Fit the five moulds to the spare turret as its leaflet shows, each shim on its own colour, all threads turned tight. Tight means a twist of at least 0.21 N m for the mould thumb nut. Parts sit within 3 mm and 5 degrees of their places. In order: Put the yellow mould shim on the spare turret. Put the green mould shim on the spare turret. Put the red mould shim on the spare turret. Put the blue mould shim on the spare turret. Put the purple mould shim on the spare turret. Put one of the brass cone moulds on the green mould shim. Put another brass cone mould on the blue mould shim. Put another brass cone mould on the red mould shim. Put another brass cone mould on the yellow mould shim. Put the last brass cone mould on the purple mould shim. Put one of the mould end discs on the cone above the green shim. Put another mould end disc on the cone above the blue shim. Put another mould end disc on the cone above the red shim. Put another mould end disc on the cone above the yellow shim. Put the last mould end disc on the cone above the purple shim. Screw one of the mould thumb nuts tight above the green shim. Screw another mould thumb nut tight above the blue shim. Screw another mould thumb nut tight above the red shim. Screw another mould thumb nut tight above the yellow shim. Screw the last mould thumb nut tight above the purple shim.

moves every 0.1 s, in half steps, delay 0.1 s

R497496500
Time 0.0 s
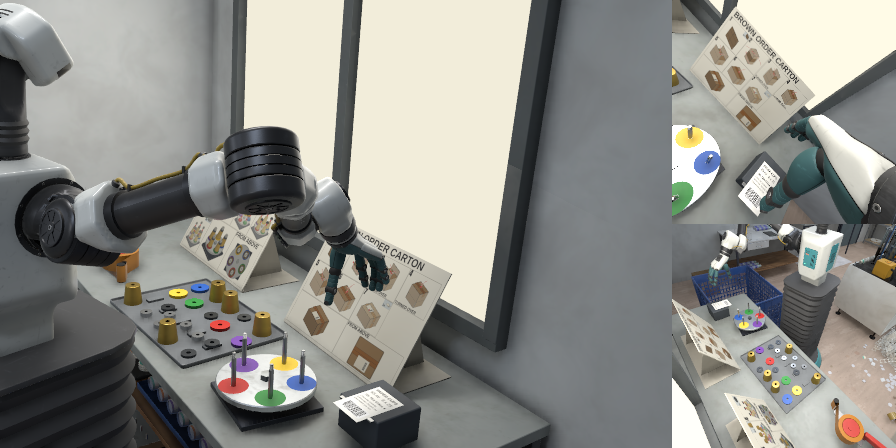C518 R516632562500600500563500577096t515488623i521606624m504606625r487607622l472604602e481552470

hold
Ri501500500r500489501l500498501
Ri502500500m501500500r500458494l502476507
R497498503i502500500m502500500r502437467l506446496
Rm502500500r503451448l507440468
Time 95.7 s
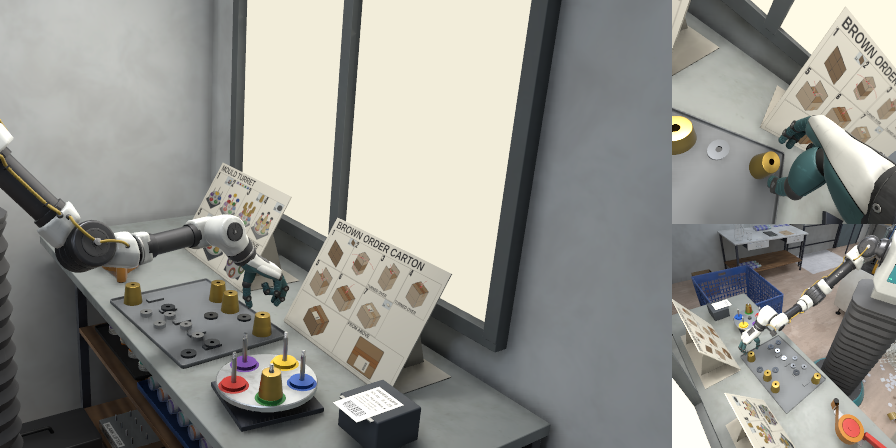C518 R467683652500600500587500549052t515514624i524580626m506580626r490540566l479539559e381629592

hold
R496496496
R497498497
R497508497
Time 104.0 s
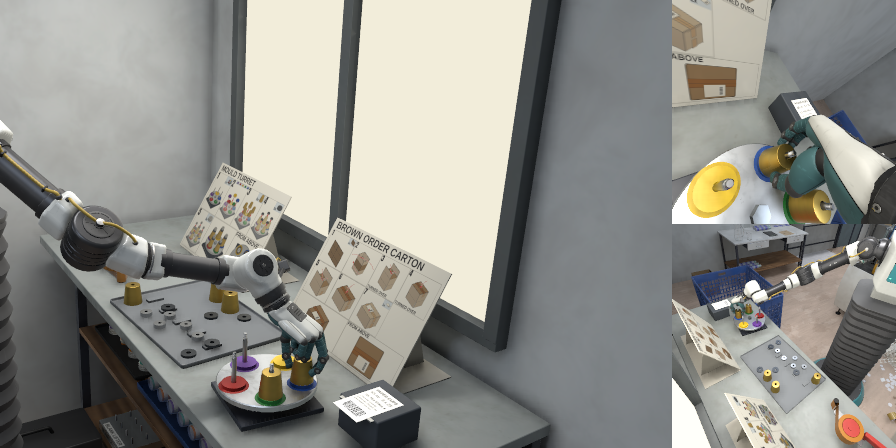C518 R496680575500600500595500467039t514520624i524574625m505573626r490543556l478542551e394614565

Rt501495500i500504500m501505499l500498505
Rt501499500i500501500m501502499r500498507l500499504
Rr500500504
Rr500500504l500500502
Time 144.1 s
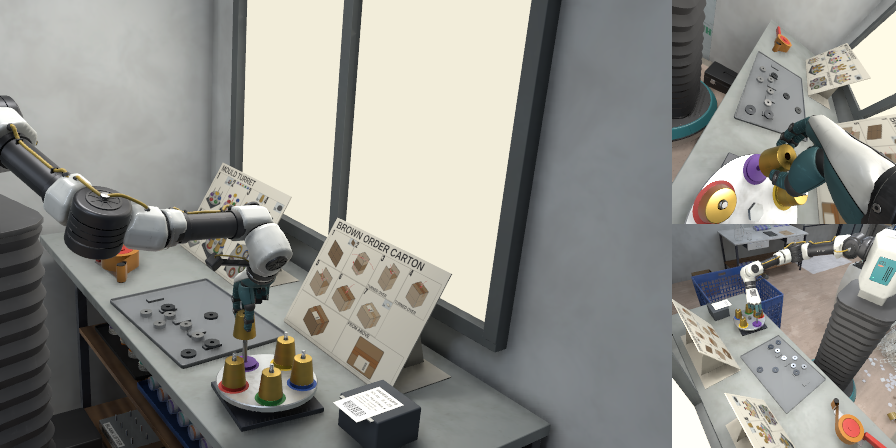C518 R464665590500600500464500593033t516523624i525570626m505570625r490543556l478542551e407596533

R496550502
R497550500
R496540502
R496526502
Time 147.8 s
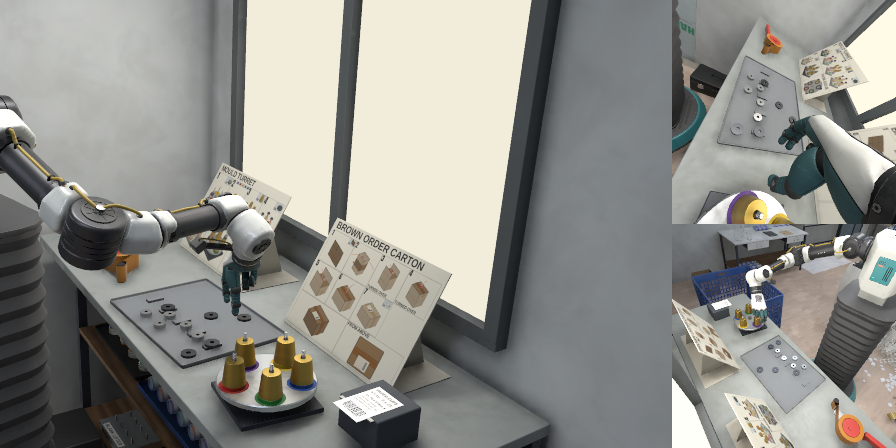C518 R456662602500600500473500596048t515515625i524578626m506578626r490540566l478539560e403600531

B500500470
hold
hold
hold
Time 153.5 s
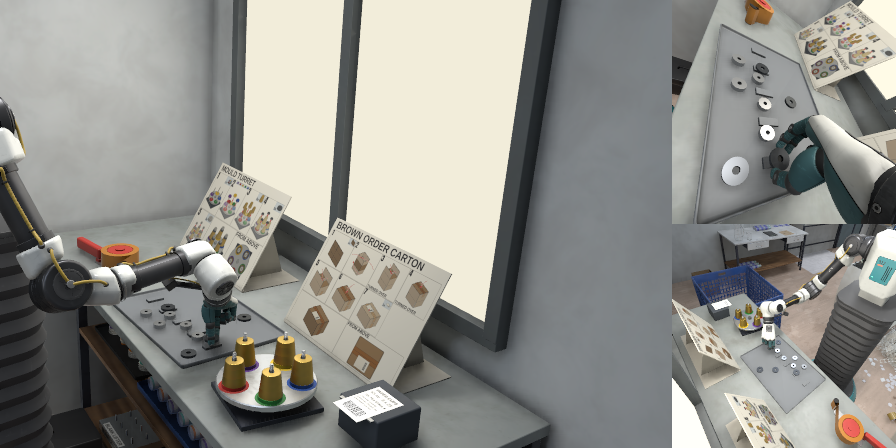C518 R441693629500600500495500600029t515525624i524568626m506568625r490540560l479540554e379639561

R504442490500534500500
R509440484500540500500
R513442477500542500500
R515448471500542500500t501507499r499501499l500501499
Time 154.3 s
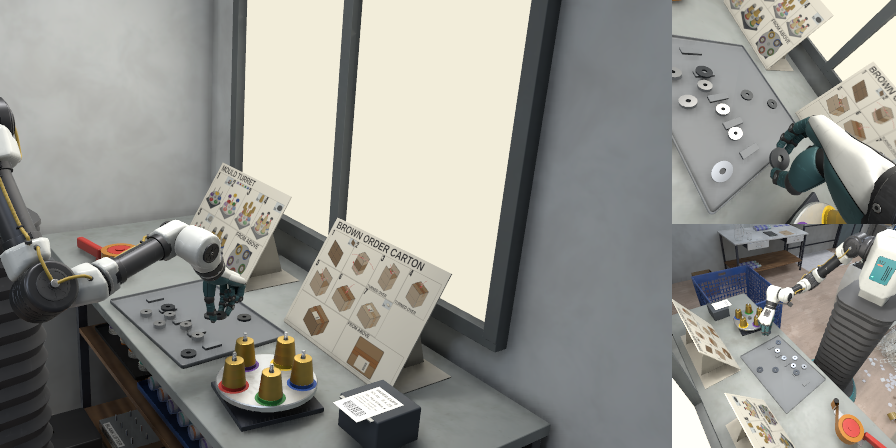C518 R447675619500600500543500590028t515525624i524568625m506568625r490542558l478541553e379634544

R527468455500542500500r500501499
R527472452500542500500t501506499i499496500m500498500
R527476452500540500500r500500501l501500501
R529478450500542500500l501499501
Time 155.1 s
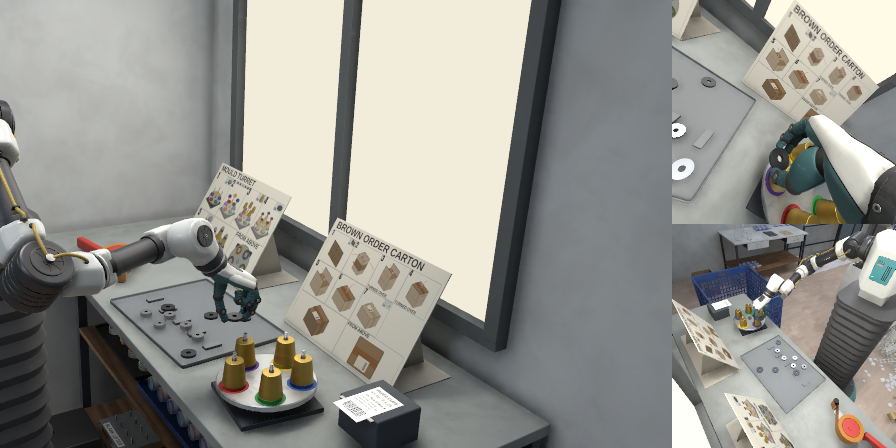C518 R459666598500600500586499550029t515525624i524569626m506568626r490542558l479541552e385616524

R531486450499542501500
R530488449499542501500
R531488447500542500500
R530492449499540499500
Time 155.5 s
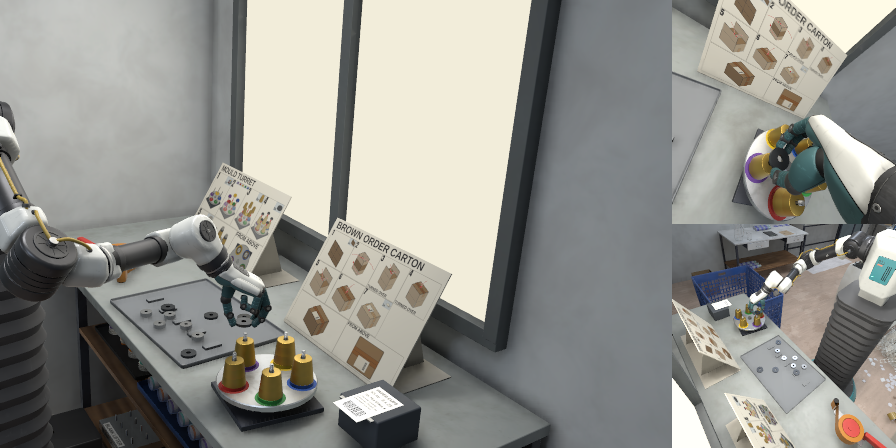C518 R464664589500600500596500527029t515525624i524569626m506568626r490542558l479541552e387610521

R531490450499540499500
R530492449500542500500
R531492447500542500500
R531494447500542500500
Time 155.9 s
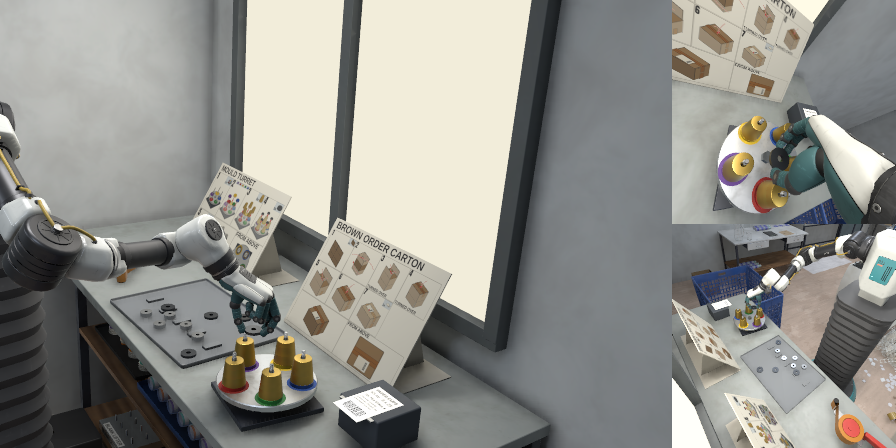C518 R471663578500600500600500496029t515525624i524569626m506568626r490542558l479541552e391603519

R531494447500542500500
R530494449499542499500
R530494449497542500500
R530496449499540501500
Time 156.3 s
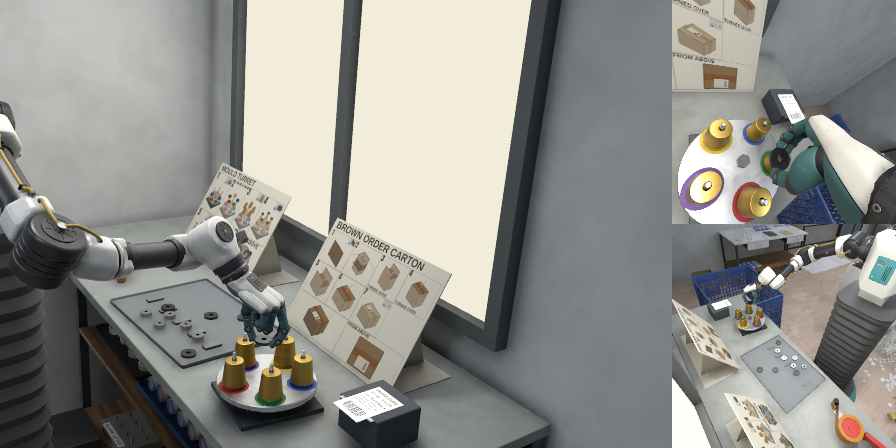C518 R477663567500600500595500468029t515525624i524569626m506568626r490542558l479541552e392605522

R527496452500538500500
R518496468499526499500
hold
hold
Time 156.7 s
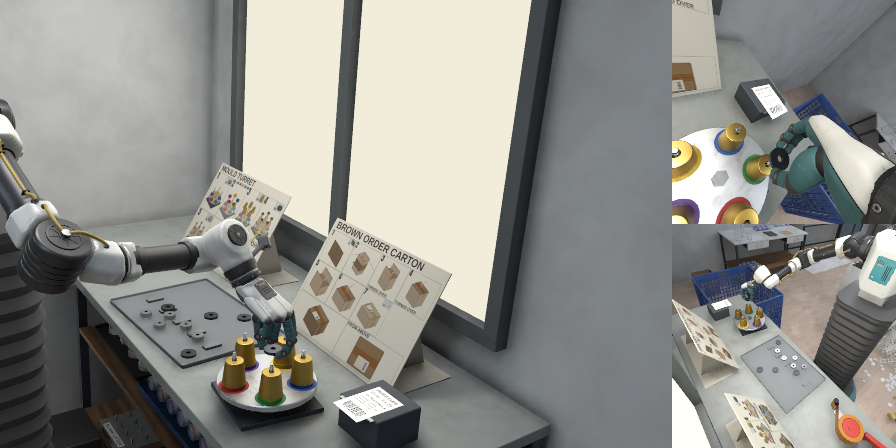C518 R481663560500600500587500451029t515525624i524569626m506568626r490542558l479541552e393608524

hold
hold
hold
R497506500
R497516500
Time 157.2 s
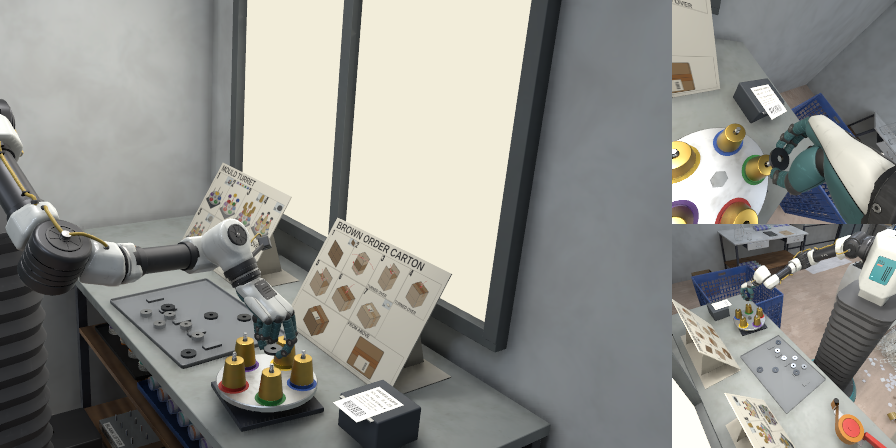C518 R481663560500600500587500451029t515525624i524569626m506568626r490542558l479541552e392609525

R496522499
R497520500
R497514500
R499510501
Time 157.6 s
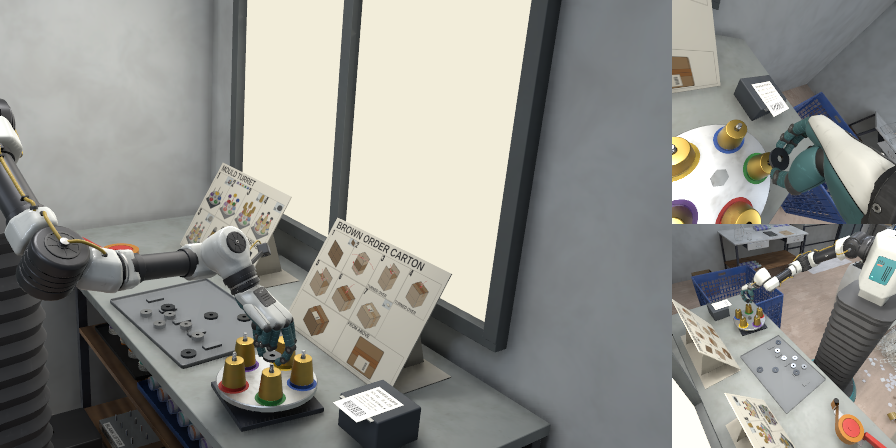C518 R481667560500600500587500451029t515525624i524569626m506568626r490542558l479541552e391613527

R499510501
R499514501
R499516501
R499516501
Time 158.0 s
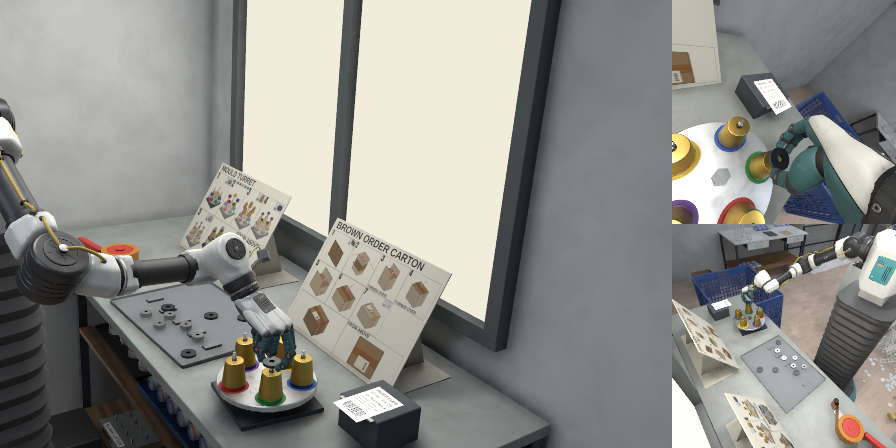C518 R481670560500600499587500451029t515525624i524569626m506568626r490542558l479541552e390616529

R499514501
R499512501
hold
hold
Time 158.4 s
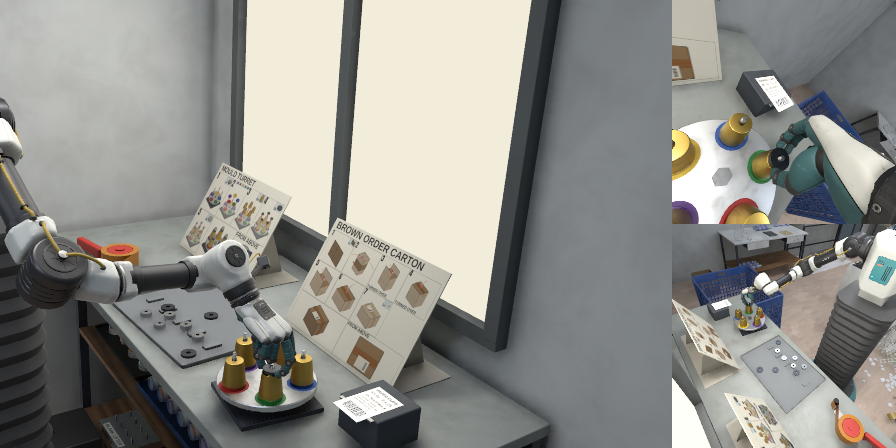C518 R481673560500600500587500451029t515525624i524568626m506568626r490542558l479541552e389618530

R497498500
hold
hold
Rt501503499i499498499m500499499
Rt499500500i500499500m500499500
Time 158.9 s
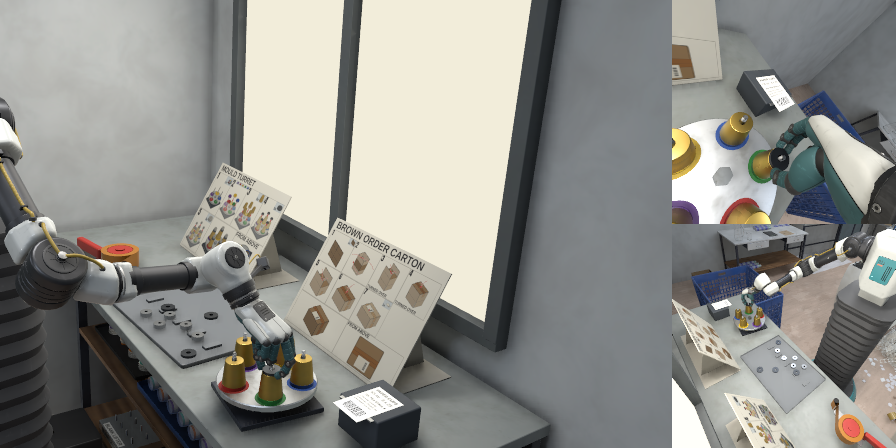C518 R481674560500600500587499451029t515525624i524568626m506568626r490542558l479541552e389618530

Rt500498500i500502500m500502500
R499496501t500496500i500504500m500505500
Rt500494500i500508500m500507500r500500502l500500502
R499496501i500506500r500500503l500498503
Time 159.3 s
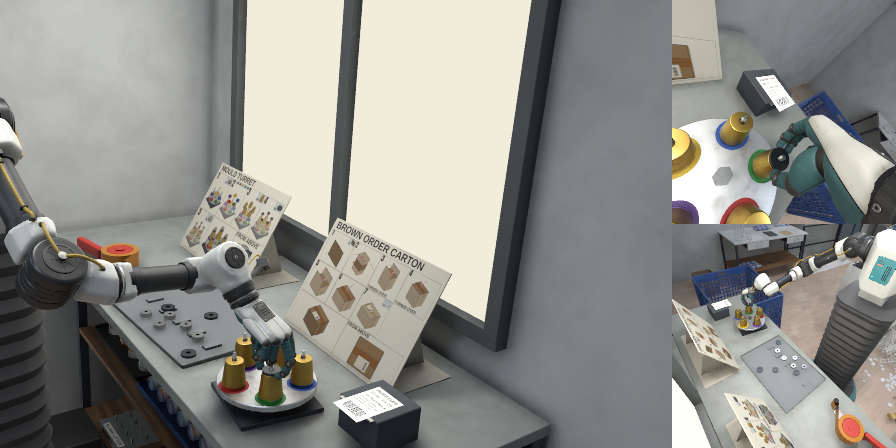C518 R481674560500600500587500451033t515522624i524571626m507571625r490542558l479541552e389618530

Rt500498500i500502500r500500504l500499505
Rr500500503l500499504
Rl500500504
Rr500500502l500500502
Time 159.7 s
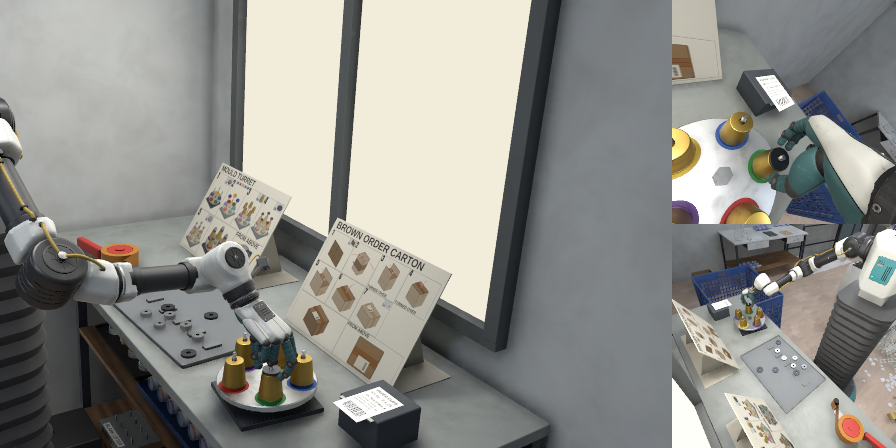C518 R481674560500600500587500451043t515518624i524576626m507576625r490542562l478539557e389618530

R499484501
R497464503500502500500r500500502l501500501
R488448519500504500500r500499501
R473444545501508501500r500499501
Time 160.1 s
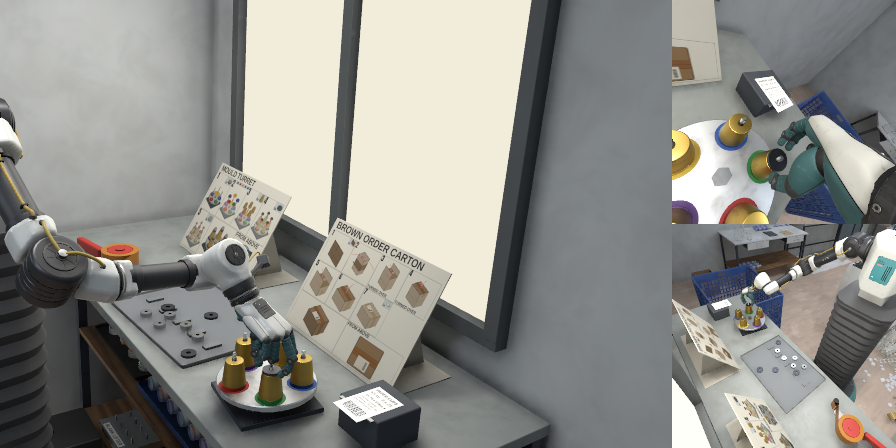C518 R481671560500600500587500451042t515518624i524576626m507576625r490542564l478539559e389616529

R458454570501510501500r500499501
R453470582500512500500
R460486569500510500500m500499500r500499501
R478494539
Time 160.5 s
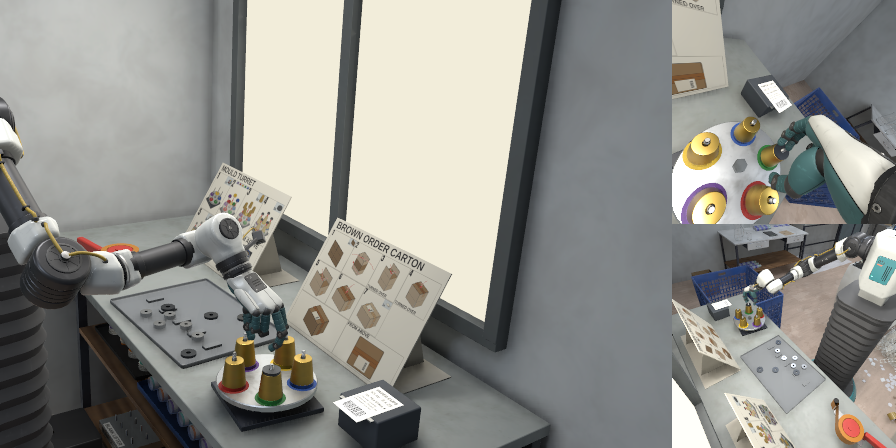C518 R473662573500600500583500445042t515518624i524575626m507576625r490541565l479539560e388624537

hold
hold
hold
B500500501
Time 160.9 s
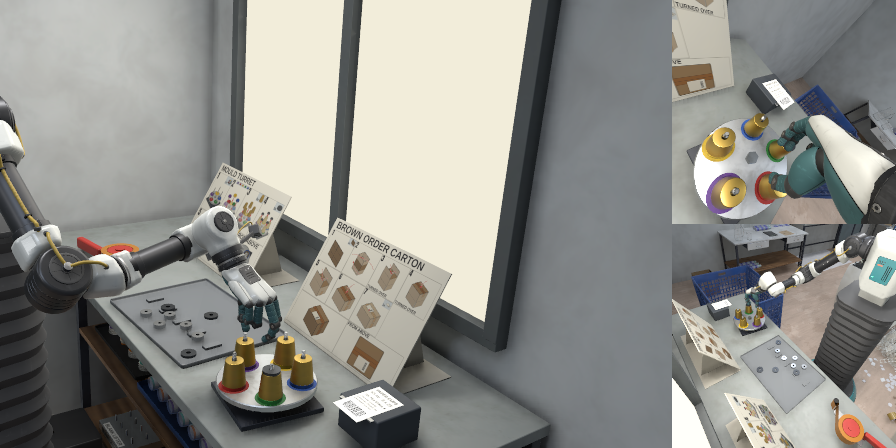C518 R472662575500600500583500444042t515518624i524575626m507575625r490540566l479539560e388625539

B498502508
B494506520
B490510536
B486514549
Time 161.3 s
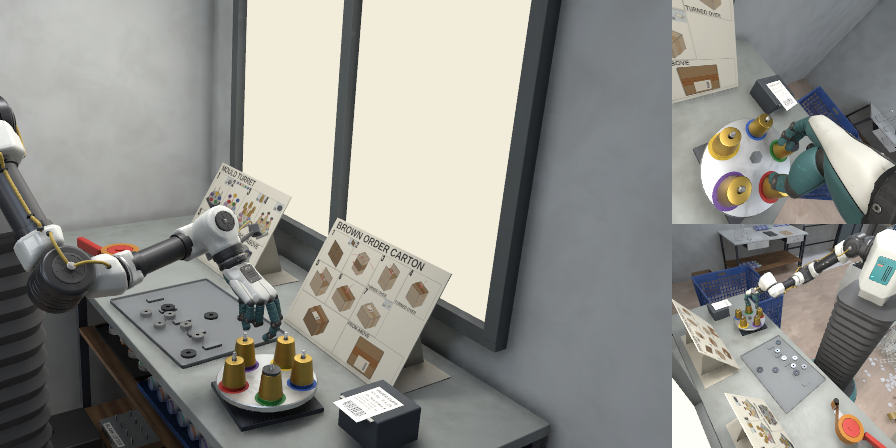C518 R472663582500600500585500447042t515518624i524575626m507575625r490540566l479539560e388625544

B483517560
B481519567
B479519572
B478520575
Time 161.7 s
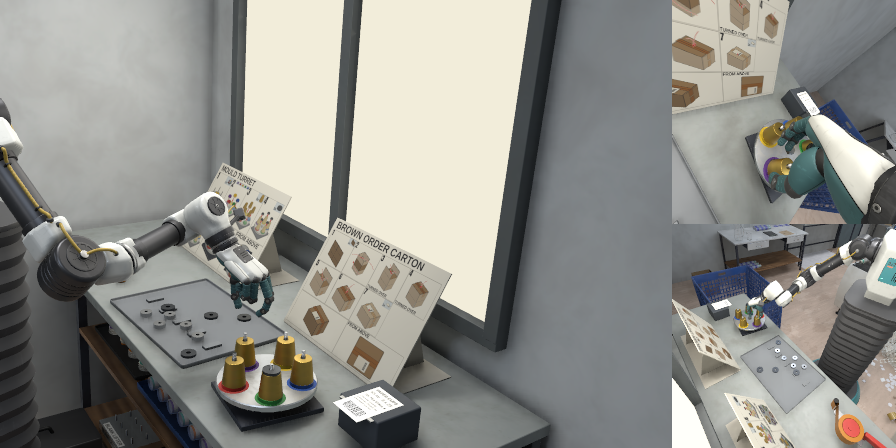C518 R464662607500600500592500461042t515518624i524575626m507575625r490540566l479539560e388625555

B479519573
R495496493 B481517569
B483515560
B486513550
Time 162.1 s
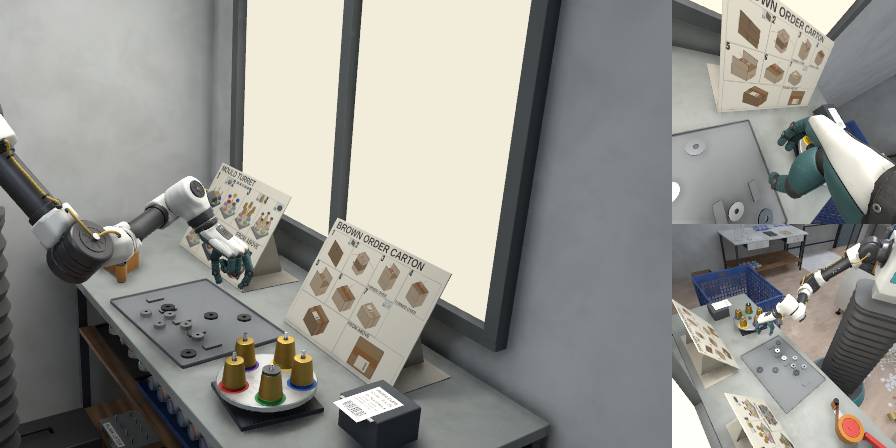C518 R448662640500600500598500481042t515518624i524575626m507575625r490540566l479539560e385624571

B491510536
B496506521
hold
hold
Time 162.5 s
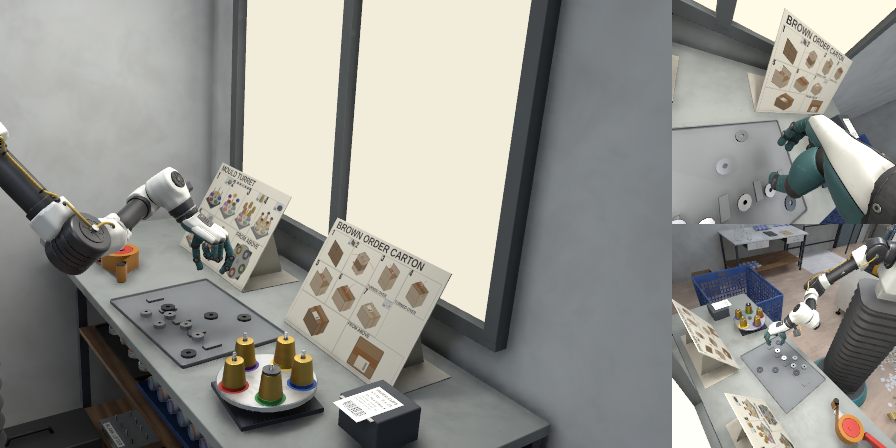C518 R435662656500600500600500493042t515518624i524575626m507575625r490540566l479539560e382624580

hold
hold
hold
hold
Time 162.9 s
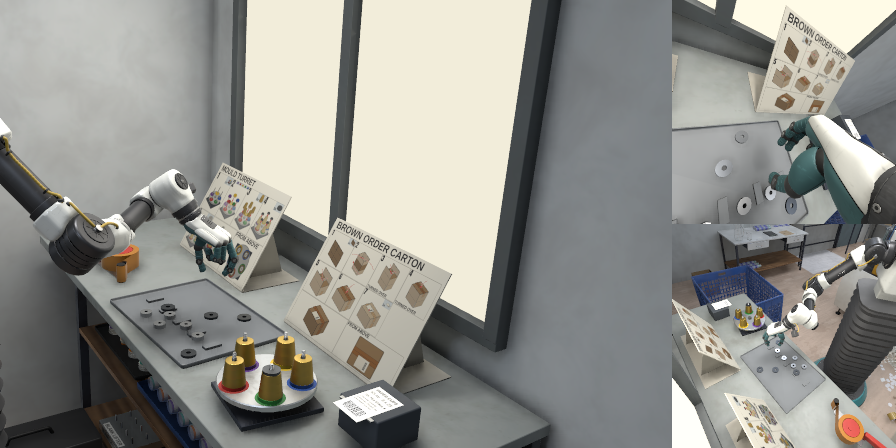C518 R437663655500600500600500492042t515518624i524575626m507575625r490540566l479539560e382624580

hold
hold
hold
R464500516500504500500t500499500i500501500m500501500
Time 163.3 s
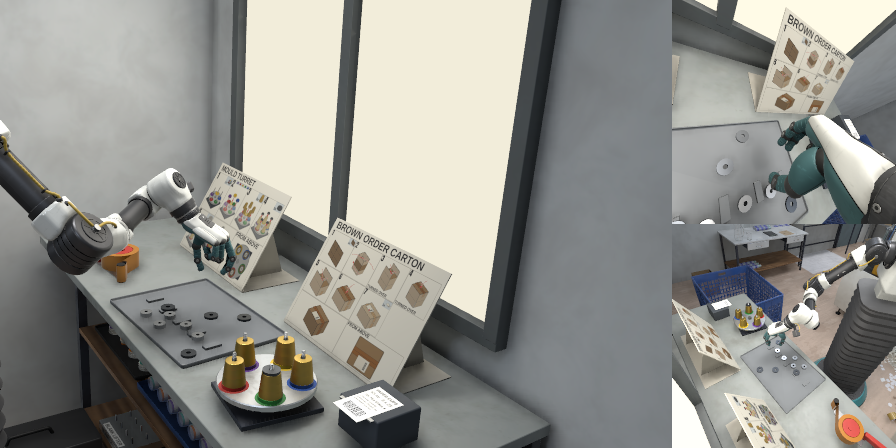C518 R436662655500600500600500492042t515518624i524575626m507575625r490540566l479539560e382624580

R427502536500508500500
R399512552500510500500m500501500
R398522554500510500500
R404540550500510500500
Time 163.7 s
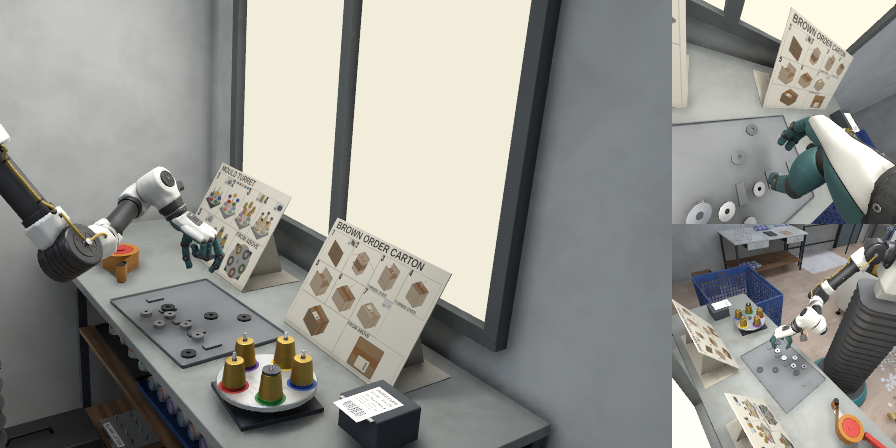C518 R423664663500600500599500487044t515518624i524576626m507576626r490540566l479539560e366637593

R415558544500512500500
R433578536500512500500
R448590525500510500500
R465594515500510500500
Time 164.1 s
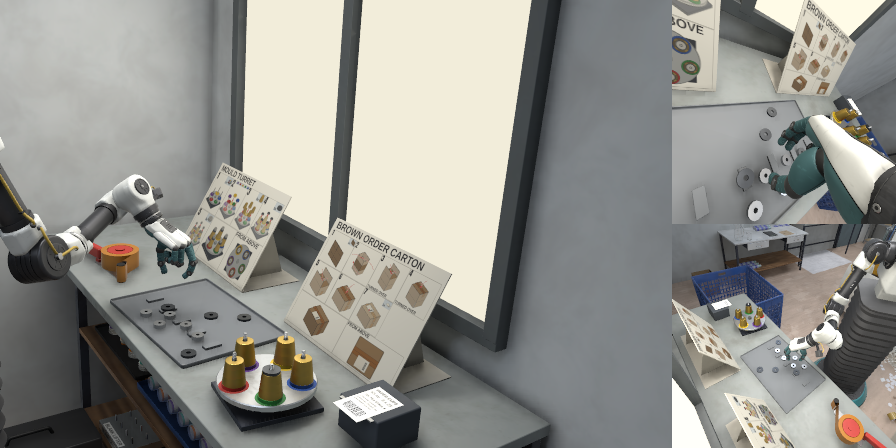C518 R408677672500600500598500480044t515518624i524576626m507576626r490540566l479539560e348644604

R481584507500508500500
R492554503501506499500
hold
R497500497
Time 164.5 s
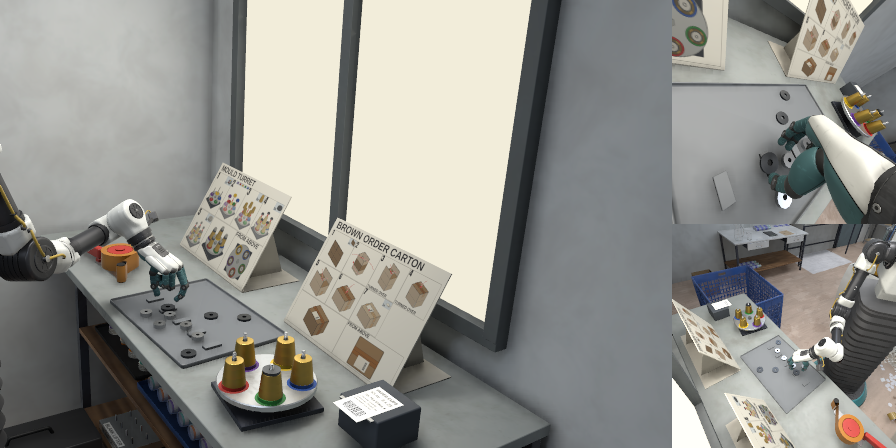C518 R405691673500600500597500475044t515518624i524576626m507576626r490540566l479539560e343645606

hold
hold
R499496499
R499498499
R500506500
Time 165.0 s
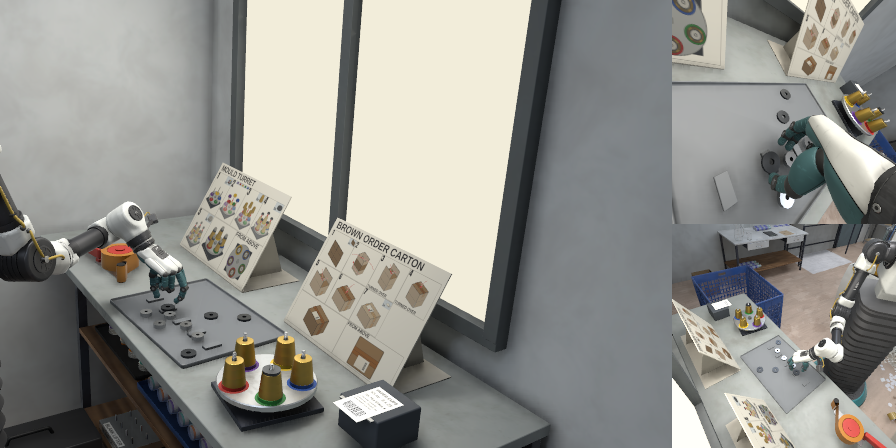C518 R404691673500600500597500475044t515518624i524576626m507576626r490540566l479539560e343645606

R500516500
R497520500
R497516500500500500500
R499512499
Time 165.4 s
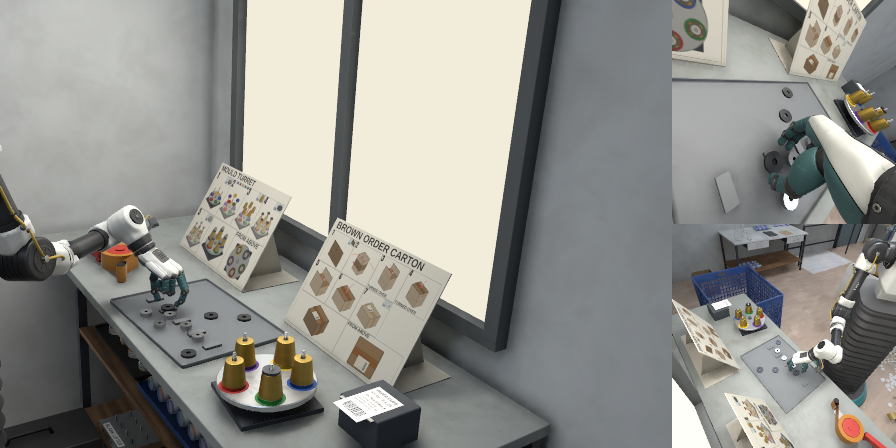C518 R405694674500600500597500475044t515518624i524576626m507576626r490540566l479539560e343645606

R499510499
R499508499
R497508497
R497506497
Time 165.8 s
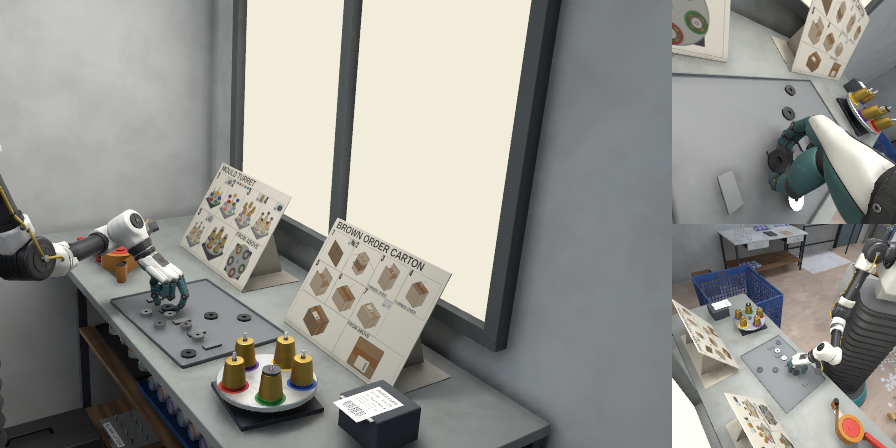C518 R405697674500600500597500475044t515518624i524576626m507576626r490540566l479539560e343645607

R497504497
R499500499
hold
R499498499
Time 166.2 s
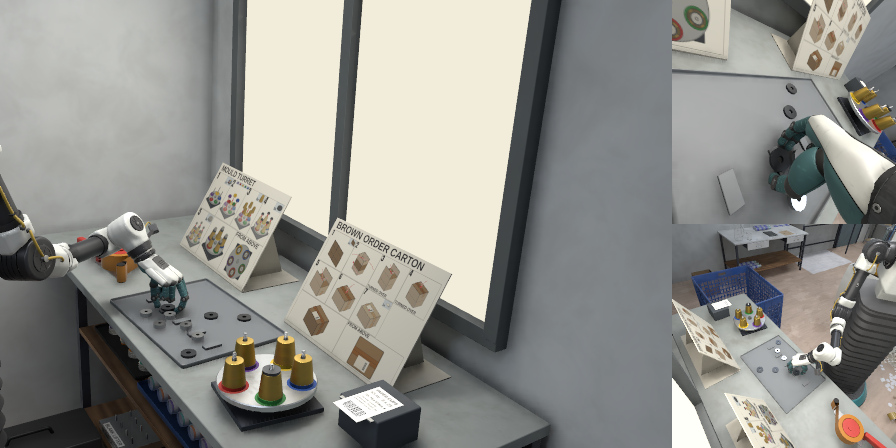C518 R405698674500600500597500475044t515518624i524576626m507576626r490540566l479539560e343645607

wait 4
R497498497
hold
hold
R497496497t500505500i500494500m500495500
hold
Rt500505500i500494500m500495500
Rt500504500i500493500m500494500
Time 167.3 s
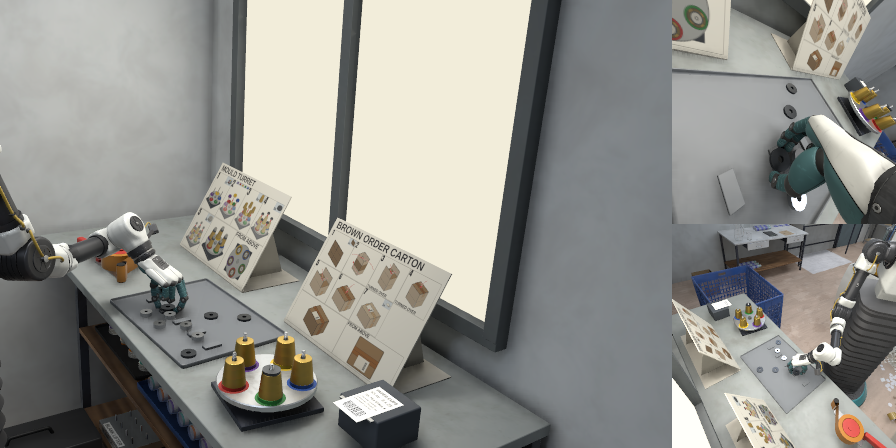C518 R405699674500600500597500475035t515522624i524572626m507572626r490540566l479539560e342645607

Rt500504500i500498500m500495500
Rt500504500m500494500
Rt500503499i499495499m500498499
Rt500507498i499492498m500497498r500500497l500500497
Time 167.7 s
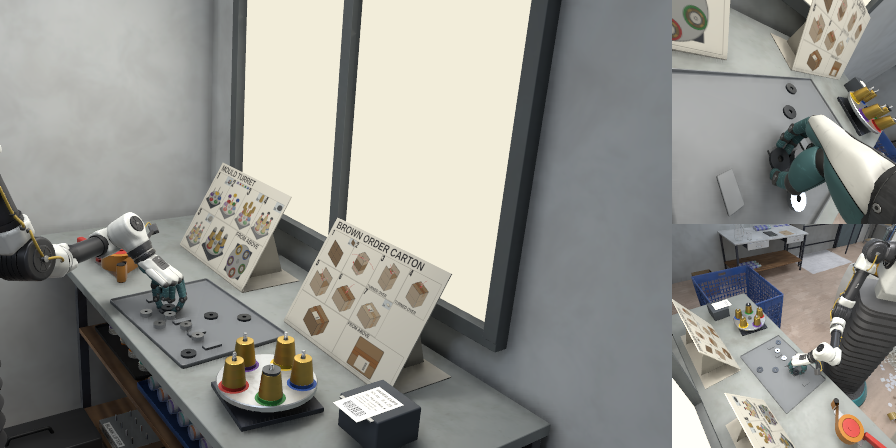C518 R405698673500600500597500475031t515524625i524570626m507568626r490540566l479539560e343645607

R497492497t500505498i499493498m500498498
R497484497t500505499m500497499r500500497
R497472497500498500500i500496499r500500497l501500498
R499462499500496500500i500498500r500500497l501501498
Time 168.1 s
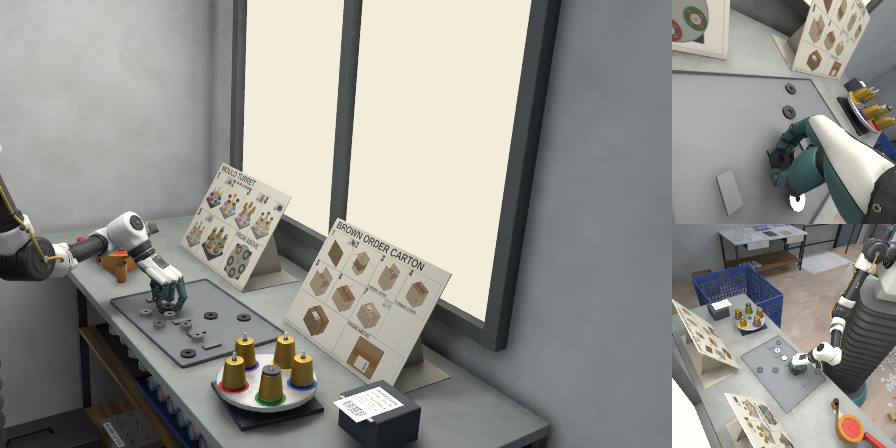C518 R405697673500600500597500475029t515523624i524567625m507568625r490540563l479539557e343645606

R504448498500490500500l500501498
R514428496500482500500r500501498l500501498
R532412494500474500500
R555406490500470500500
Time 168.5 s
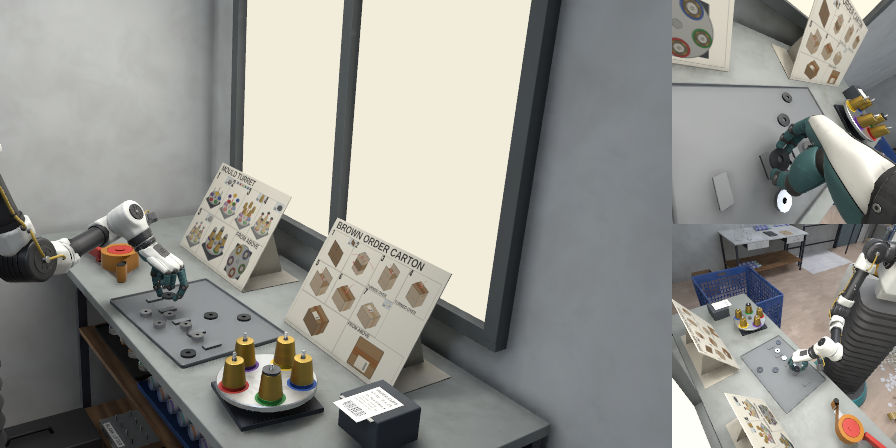C518 R406688673500600500598500481029t515524624i524568626m507568625r490540560l479540554e345645604

R576412490500468500500i499497499r499501499l500500499
R591424488500466500500t500507499i499496499
R603440487500466500500t500506499r500501499
R611454484500466500500i500497500r500501499
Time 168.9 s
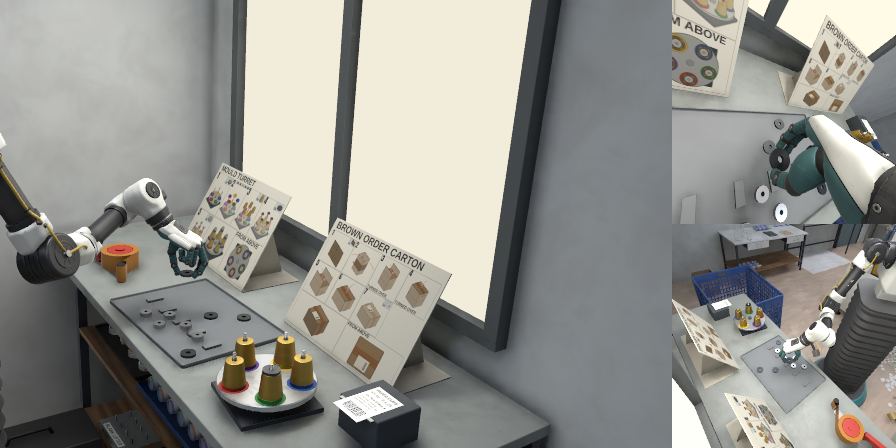C518 R422670671500600500600500506029t515524624i524568625m507568625r490541559l478541553e367637595

R614464484500468500500t501506499
R615470483501466499500t501507499i500496499m499496499l500501499
R617476484501466499500t501508499r500501499
R617482484501468499500i499496499l500501499
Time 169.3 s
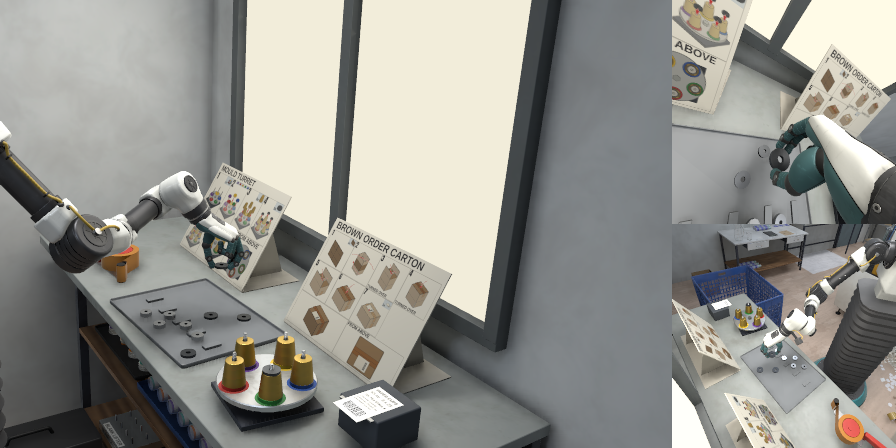C518 R445664669499600499596501529029t515524624i524567626m506568625r490542558l478541552e384623589

R614488484501468499500t501509498i499495499m500495498r500501498
R608492484501470499500l500500499
R581494487501476499500
R539496492
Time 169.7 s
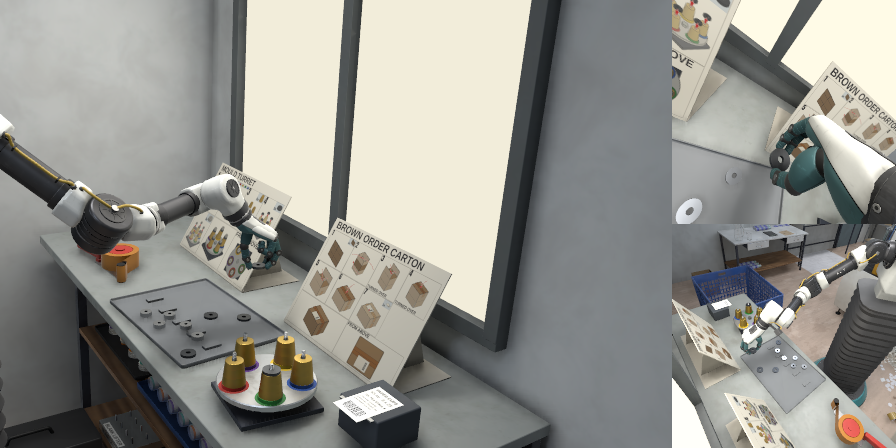C518 R465663666499600499589501546028t515524624i524567626m506567625r490543556l478542551e390616592

hold
hold
Rt500506499i499497499m500497499r500500501
Rr500499501l501500501 B500500499
